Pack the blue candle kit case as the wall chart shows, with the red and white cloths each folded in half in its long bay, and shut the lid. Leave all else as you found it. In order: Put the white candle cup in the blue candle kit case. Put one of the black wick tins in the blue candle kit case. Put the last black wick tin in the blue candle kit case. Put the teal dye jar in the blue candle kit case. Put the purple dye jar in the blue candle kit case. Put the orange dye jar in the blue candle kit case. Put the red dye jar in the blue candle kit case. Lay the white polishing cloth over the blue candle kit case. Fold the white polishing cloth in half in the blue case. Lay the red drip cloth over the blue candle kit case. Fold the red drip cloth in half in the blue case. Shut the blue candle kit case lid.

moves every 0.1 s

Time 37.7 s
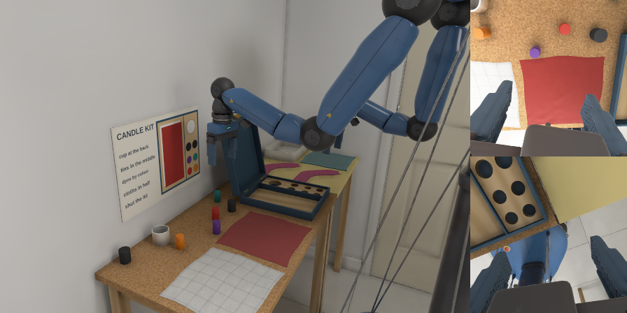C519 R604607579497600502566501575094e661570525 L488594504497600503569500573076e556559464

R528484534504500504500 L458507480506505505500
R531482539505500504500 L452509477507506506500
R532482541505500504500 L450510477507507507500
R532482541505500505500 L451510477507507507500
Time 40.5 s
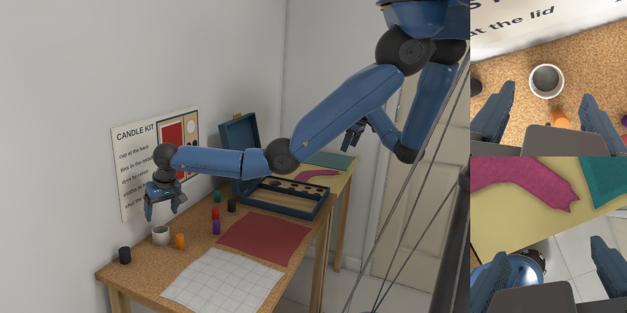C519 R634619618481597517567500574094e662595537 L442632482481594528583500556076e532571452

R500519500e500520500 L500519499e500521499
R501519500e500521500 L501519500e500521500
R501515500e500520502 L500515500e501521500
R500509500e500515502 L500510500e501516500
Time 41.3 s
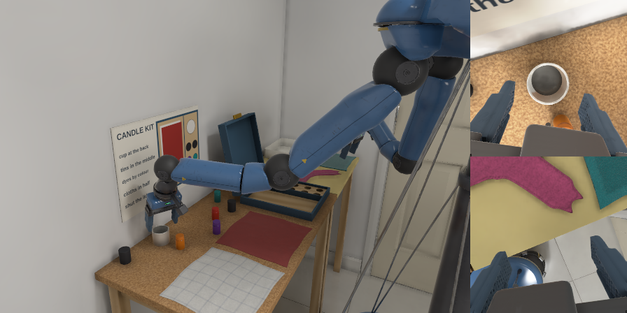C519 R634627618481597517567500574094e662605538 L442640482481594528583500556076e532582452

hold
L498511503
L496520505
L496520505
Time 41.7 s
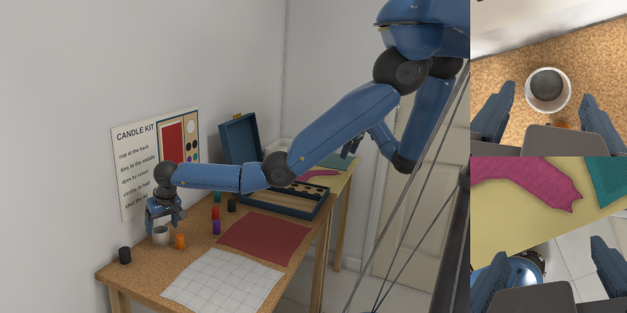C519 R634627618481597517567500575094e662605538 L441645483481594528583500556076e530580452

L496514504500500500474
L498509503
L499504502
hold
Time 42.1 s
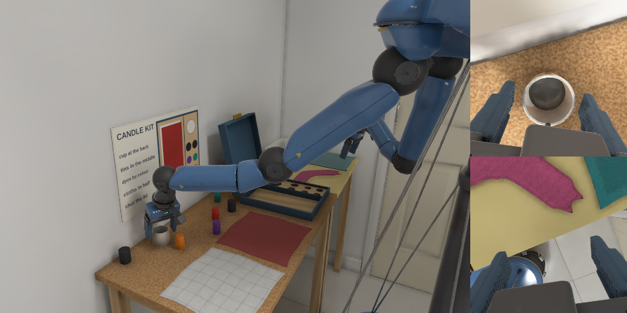C519 R634627618481597517567500575094e662605538 L440649484481594528583500556071e528577453

hold
hold
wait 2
L500500500501500500492
hold
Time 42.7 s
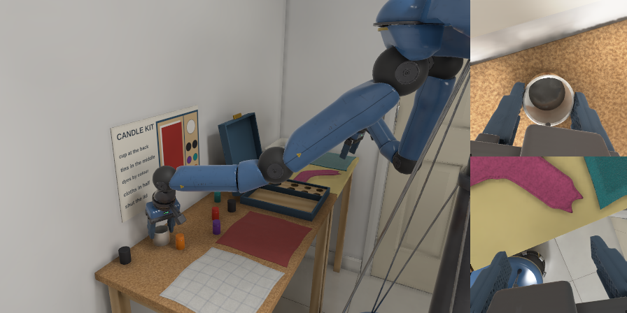C519 R634627618481597517567500575094e662605538 L440649484481594528583500556056e528577453

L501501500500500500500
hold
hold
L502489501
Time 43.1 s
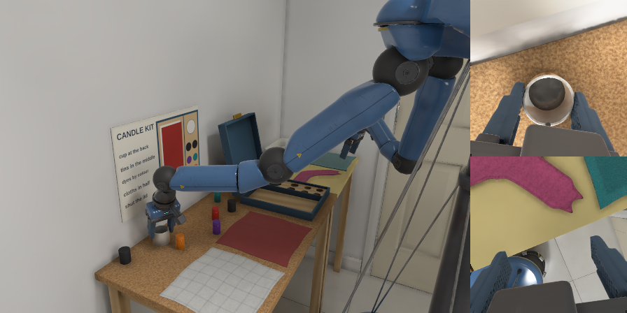C519 R634627618481597517567500575094e662605538 L440649484481594528583500556055e528578453

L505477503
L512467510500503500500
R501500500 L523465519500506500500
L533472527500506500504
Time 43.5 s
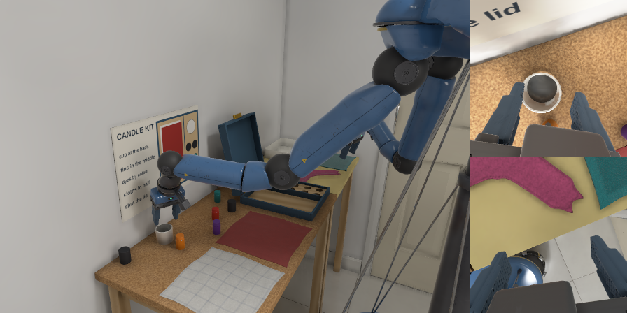C519 R634627618481597517567500575094e662605538 L445636489482594529585500553056e534583454

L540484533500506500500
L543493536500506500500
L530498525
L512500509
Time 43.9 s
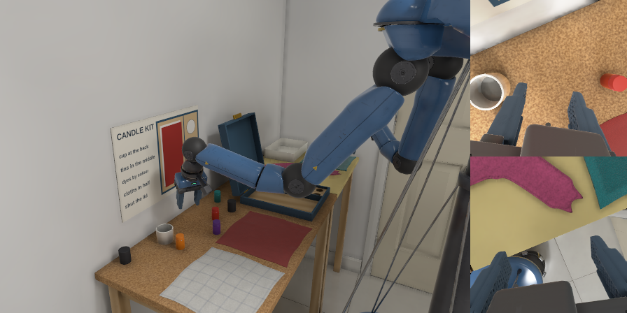C519 R634627618481597517567500574094e662605538 L461632502483594530589501546050e545591458

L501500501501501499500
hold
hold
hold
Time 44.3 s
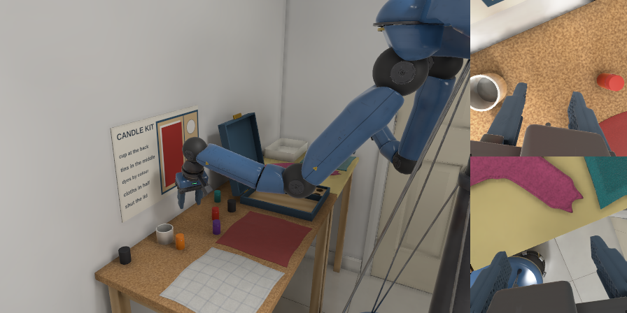C519 R634627618481597517567500575094e662605538 L461632502485594531589500546050e545591458

L492503492498494499526
L484507483496487497500
L479510478495484496500
L478511477495483496500
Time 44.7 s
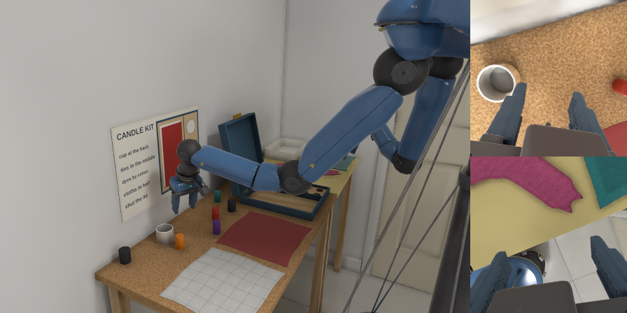C519 R634627618481597517567500575094e662605538 L456635496484596523581499559058e541588458

L478511477495482496500
L479511478495483496500
L483508482496486497500
L488506487497490498500
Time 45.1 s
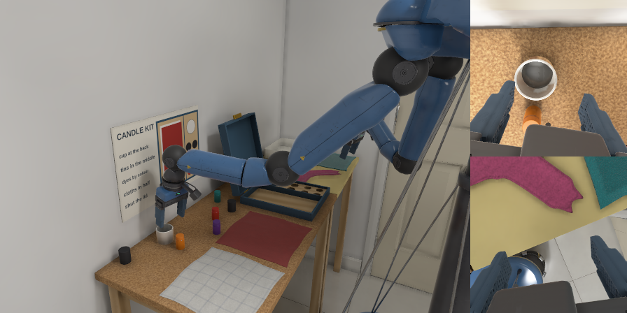C519 R634627618481597517567500575094e662605538 L447639487485598513564499577076e532581458

L493503493498495499500
hold
hold
L501500500500500500500
L500501500
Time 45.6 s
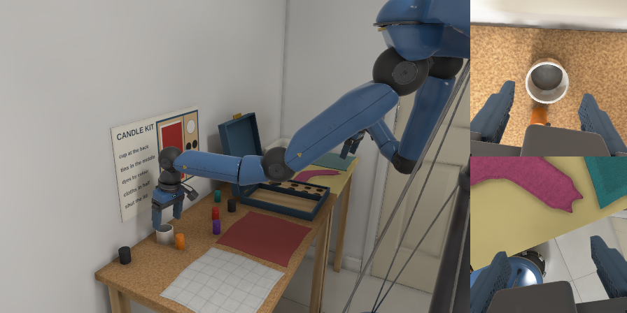C519 R634627618481597517567500575094e662605538 L445640485486598511560500580076e530579458

L497509501
L494518502
L495519502
L497515502500500500473
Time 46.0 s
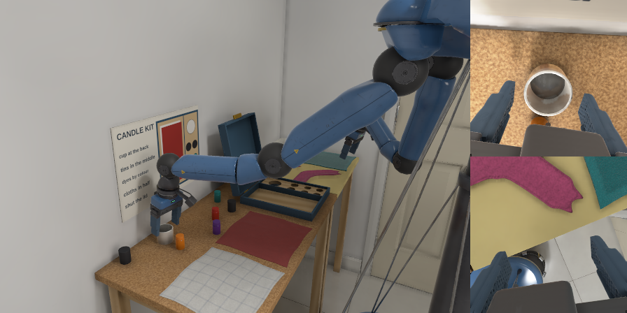C519 R634627618481597517567500575094e662605538 L443646486486598511560500580076e528576459

L498508502
L500504501
hold
hold
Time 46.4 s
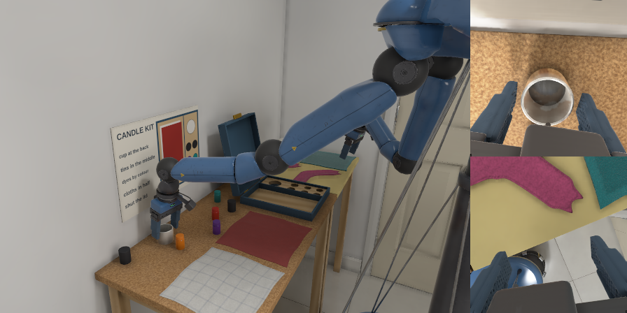C519 R634627618481597517567500575094e662605538 L443649486486598511560500580071e526574460

hold
hold
hold
hold
L501489500500500500490
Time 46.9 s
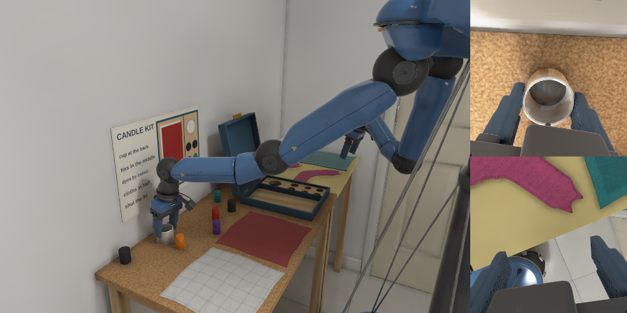C519 R634627618481597517567500575094e662605538 L443649486486598511560500580055e526574460

L504477503
L513468510500503500500
L523465518500506500500
L533473526500507500500
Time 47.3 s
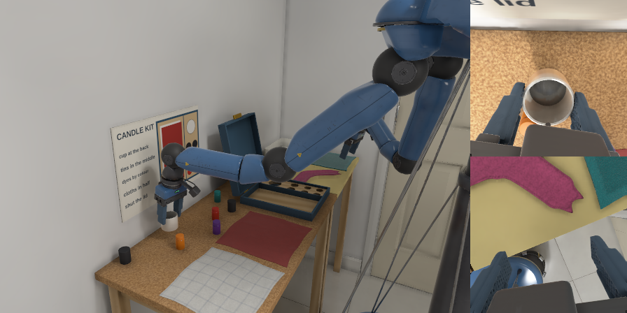C519 R634627618481597517567500575094e662605538 L448637491486598511563500577055e533580460

L539484532500507500500
L542493535500507499500
L543497535500506499500
L543499535500506500500
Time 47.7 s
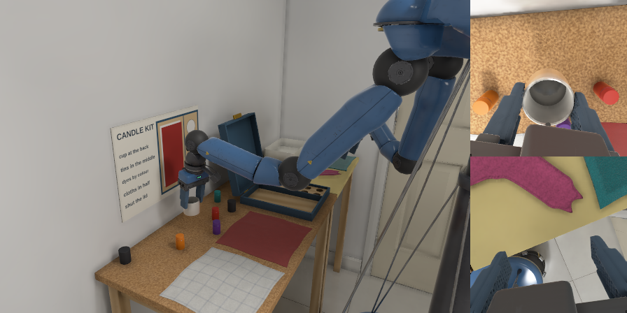C519 R634627618481597517567500574094e662605538 L466632505488598512571500571055e544589464

L543500535500506500500
L543500534500506499500
L542500534500507499500
L542500534500507500500
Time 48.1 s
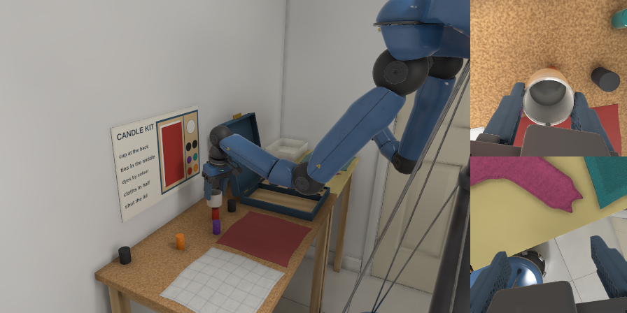C519 R634627618481597517567500574094e662605538 L484632520489599513577500564055e555593468

L542500534500507500500
L543500534500507499500
L543499535501507499500
L542500535501507500500
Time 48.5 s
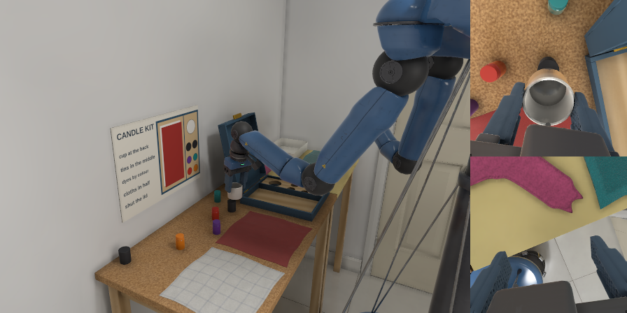C519 R634627618481597517567500574094e662605538 L501632534490599514583500556055e563595473

L540500536500506500500
L539499538500506500500
L537499540500507500500
L535500541500507500500
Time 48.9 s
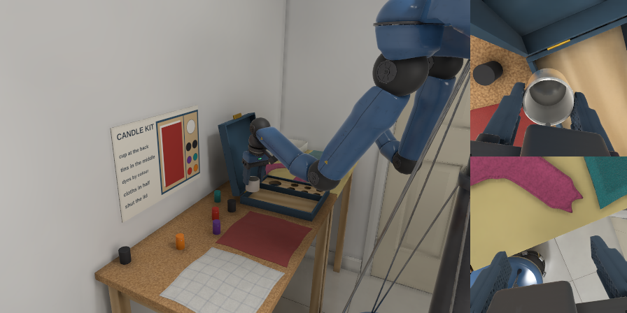C519 R634627618481597517567500574094e662605538 L520632553491599515588501547055e568594480

L533499543501507499500
L531499545501506499500
L529499545500506500500
L529500546500506500500
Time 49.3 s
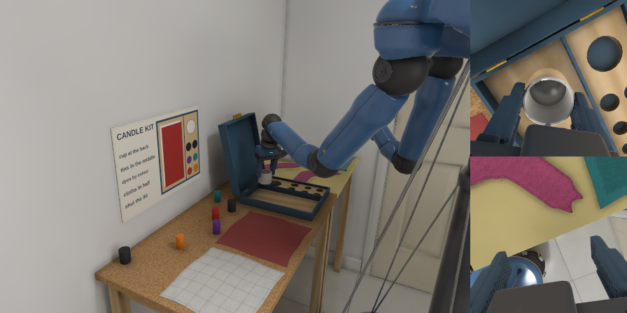C519 R634627618481597517567500574094e662605538 L534632572493599515593500538055e571588492

L528502545501505500500
L525507539501506500500
L520512531501507500500
L511516518
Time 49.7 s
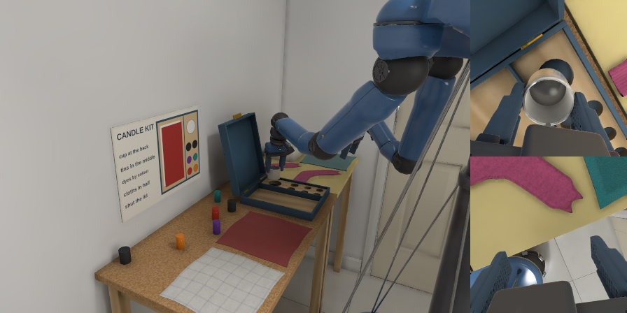C519 R634627618481597517567500574094e662605538 L545636590495599516596500529055e573578504

L504516507
L500510501
hold
hold
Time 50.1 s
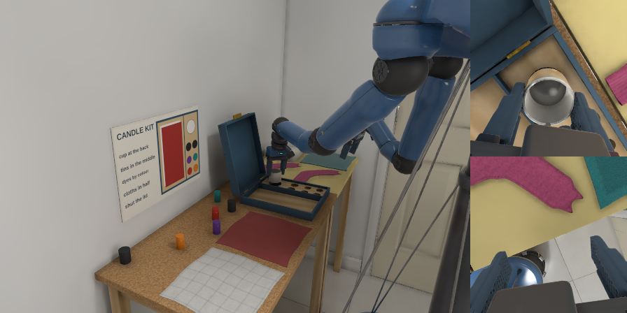C519 R634627618481597517567500575094e662605538 L546640592495598517596500528055e573576506

L500500499
L500501499
L500504499
L501508498
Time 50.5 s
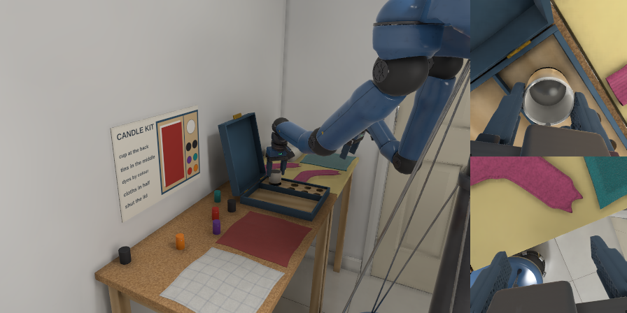C519 R634627618481597517567500575094e662605538 L546641592495598517596500528055e573576506

L501512498
L500514499
L500510500
L500505500
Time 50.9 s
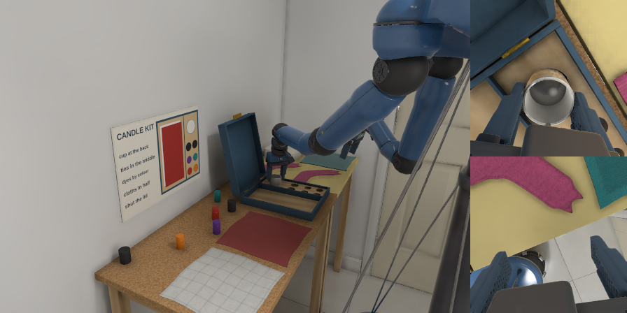C519 R634627618481597517567500575094e662605538 L546647591495598517596500528055e573576506

L500502500
hold
hold
L500500500499500500510
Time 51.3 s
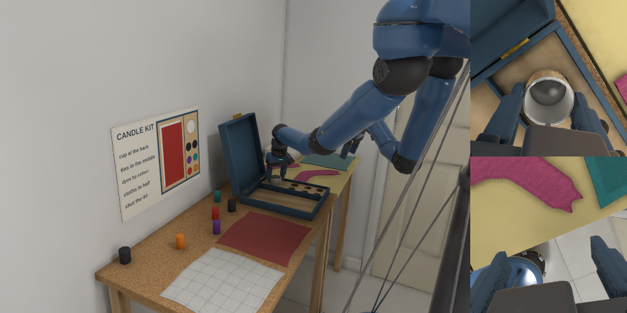C519 R634627618481597517567500575094e662605538 L546647591495598517596500528055e573576506

L500500500499500500509
hold
hold
hold
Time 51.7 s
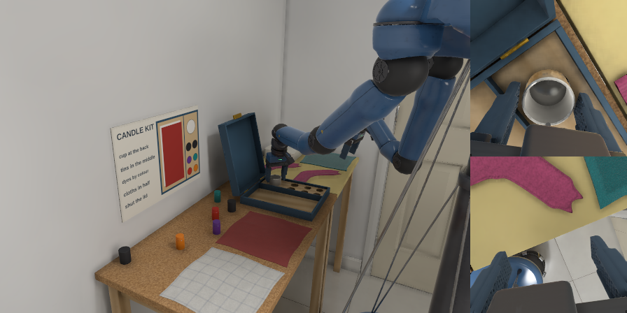C519 R634627618481597517567500575094e662605538 L546647591495599516596500528065e573575507

hold
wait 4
L500490497
L499481493500501500500
L493479483499505500500
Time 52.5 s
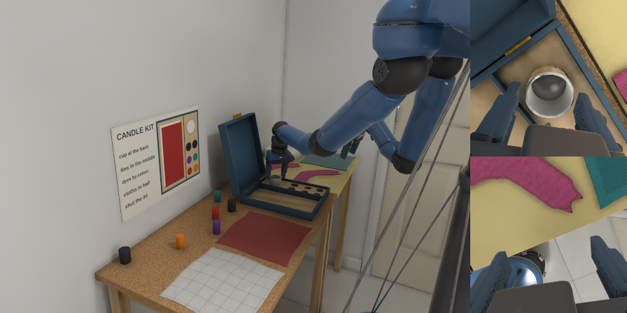C519 R634627618481597517567500575094e662605538 L546643590495599516596500528064e573578504

L486481473498510500500
L480487465497511500500
L475494459497511500500
L473499456497510500500
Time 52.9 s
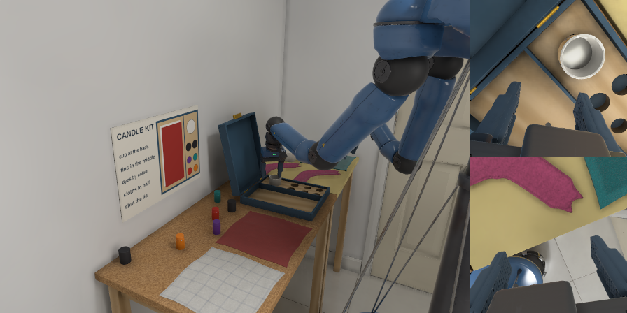C519 R634627618481597517567500575094e662605538 L538637575497599514599501512064e571586494

L474500457497509500500
L474500457497509500500
L474500457497510501500
L474500457497511501500
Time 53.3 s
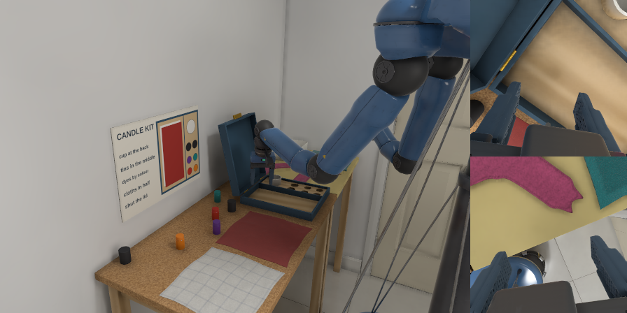C519 R634627618481597517567500575094e662605538 L526637556499599510600502498064e568592483

L474500457497511500500
L473500457497511500500
L471500459497510500500
L468500467497511501500
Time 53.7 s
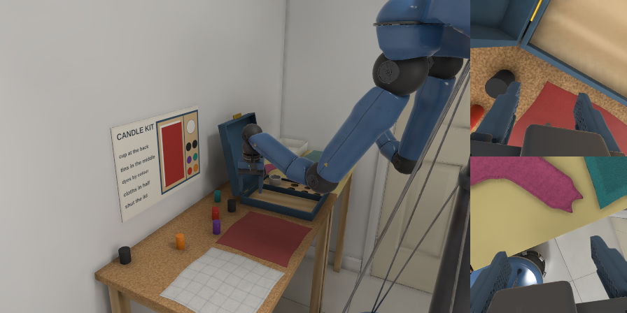C519 R634627618481597517567500575094e662605538 L516637540500600507599501483064e565595474

L466501478496514501490
L467503498496514500500
L471506516497512500500
L481509518498508501500
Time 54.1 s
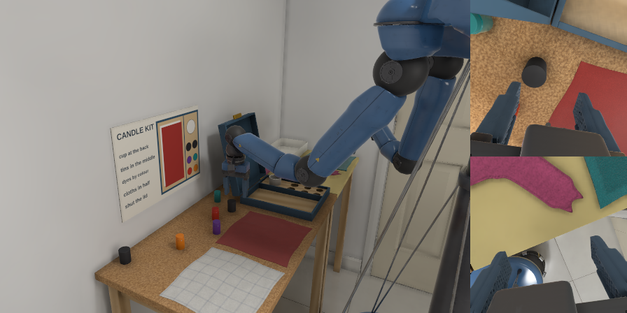C519 R634627618481597517567500574094e662605538 L502638534501600502593500464064e556590479

L490511511499505501500
L497507504499503501500
hold
hold
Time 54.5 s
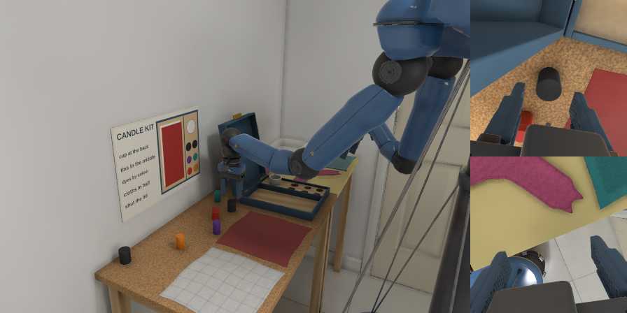C519 R634627618481597517567500575094e662605538 L497642538500600499590500457054e554587481

hold
L500509499
L500516499
L500517499
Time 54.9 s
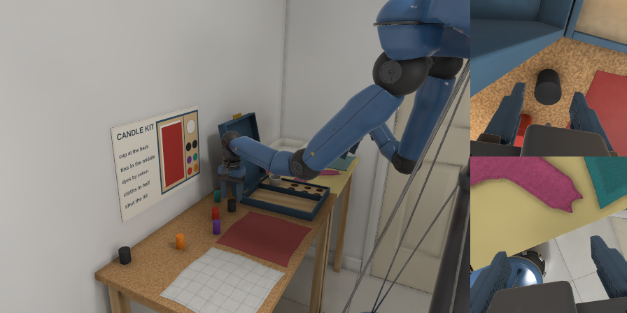C519 R634627618481597517567500575094e662605538 L498645538500600499590500457054e554587481

L500513500501500500473
L500508499
L500504499
hold
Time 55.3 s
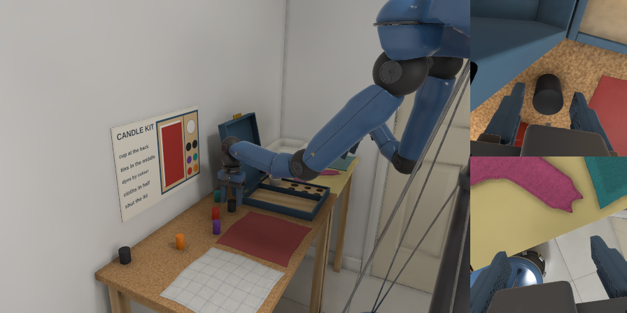C519 R634627618481597517567500575094e662605538 L497650537500600500590500457054e554587481

hold
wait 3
L500500500500500500492
hold
hold
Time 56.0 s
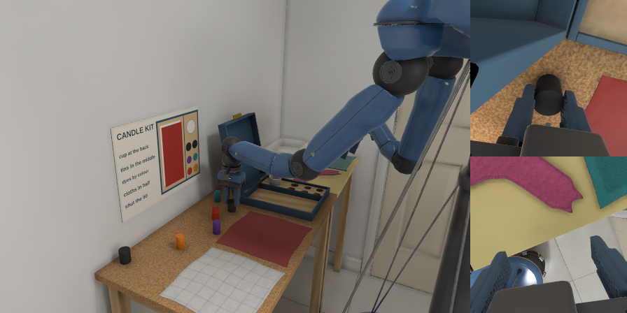C519 R634627618481597517567500575094e662605538 L497650537500600500590500457032e554587481

L501489499
L504479497
L515476493
L528478492500501500500
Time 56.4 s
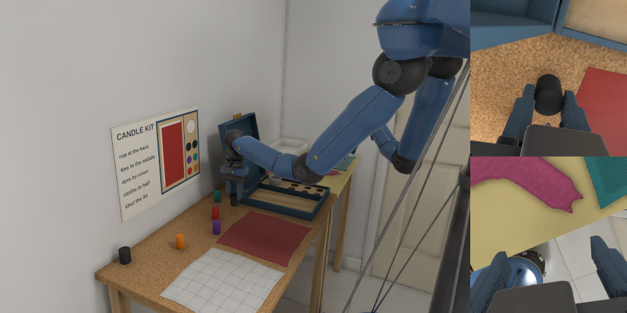C519 R634627618481597517567500575094e662605538 L502641536500600501590501457032e557590479

L538485505
L542492522499501499500
L542496532499501499500
L541498535500501500500
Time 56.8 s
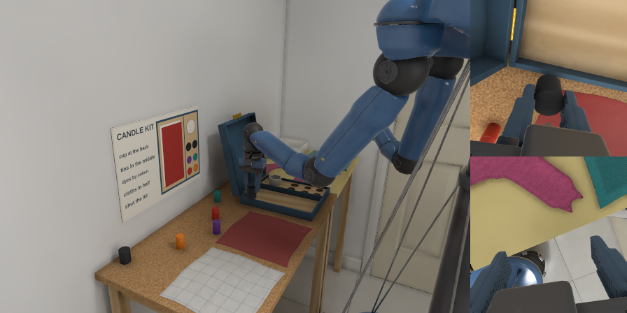C519 R634627618481597517567500574094e662605538 L520638545500600500590500456032e565593480

L541499535500501500500
L541498534
L540497534501501500500
L540497535
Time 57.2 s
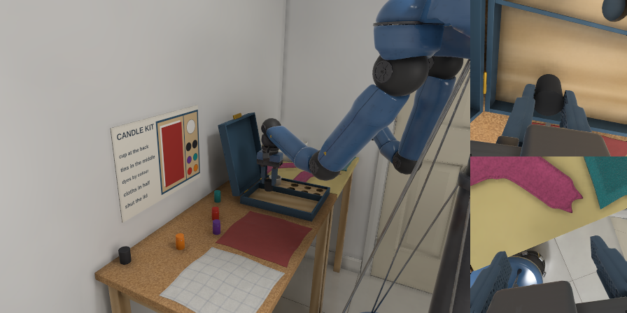C519 R634627618481597517567500574094e662605538 L535637559499600500589500455032e571590488

L541498534500501499500
L541498534500501499500
L540497534500501500500
L540498534500501500500
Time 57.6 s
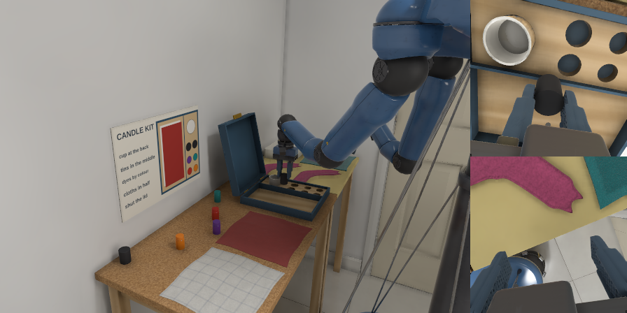C519 R634627618481597517567500574094e662605538 L555636576500600499588500453032e577584498

L537500532501501500500
L532503528501501500500
L520509517
L508512507
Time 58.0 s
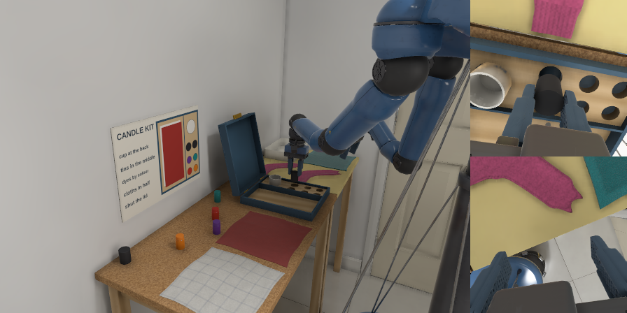C519 R634627618481597517567500574094e662605538 L567639586500600499588500452032e581577508

L502509501
hold
hold
hold
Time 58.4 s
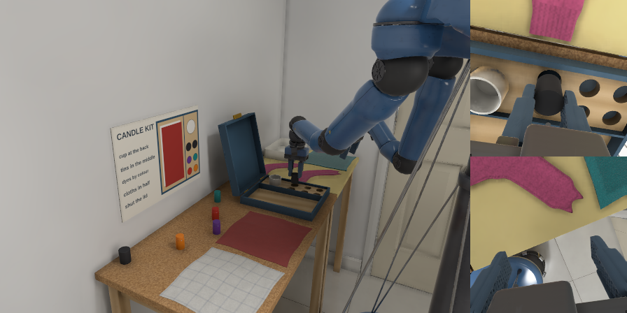C519 R634627618481597517567500575094e662605538 L567641586500600500588500452032e582576508

L500504499
L500509499
L500513499
L500514500
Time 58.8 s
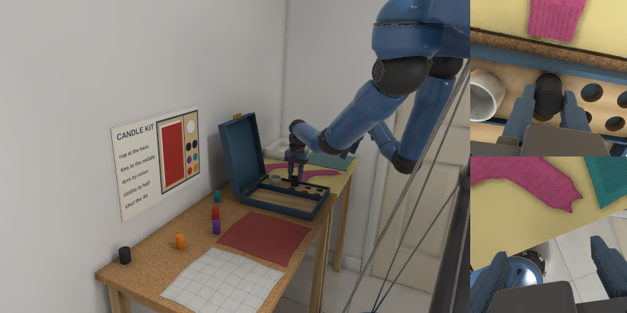C519 R634627618481597517567500575094e662605538 L567645586500600500588500452032e582576508

L500510500
L500505500500500500510
L500502500
hold
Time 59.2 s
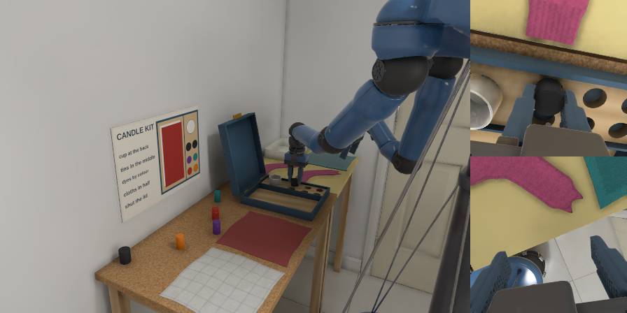C519 R634627618481597517567500575094e662605538 L567648586500600500588500452032e582576509

hold
hold
hold
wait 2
L498490498
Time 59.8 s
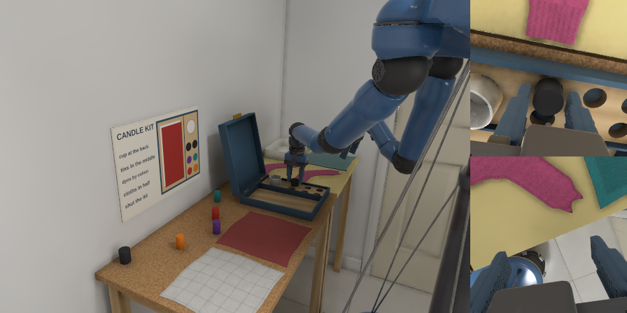C519 R634627618481597517567500575094e662605538 L567648586500600500588500452042e581576509

L495480494501499500500
L484479486503494501500
L473484476505488502500
L465490468506486502500
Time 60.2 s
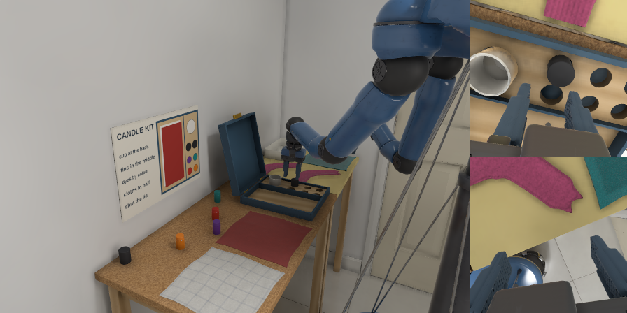C519 R634627618481597517567500575094e662605538 L561639580498600504592503461042e580584500

L462495464506487502500
L460499464505489502500
L460500464505489502500
L460500464505488502500
